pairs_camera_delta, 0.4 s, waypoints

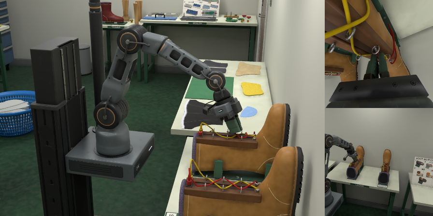R 264 76 1526, 38 92 6, 56 -29 78, 6. Base. Camera 799, 0 -93 -36

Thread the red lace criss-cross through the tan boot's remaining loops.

position x=-2 y=+3 z=+10 rotation rx=+5.6 ry=-16.7 rz=+5.6 grip=-6 | base forward=+0 left=+0 turn_left=+0.0
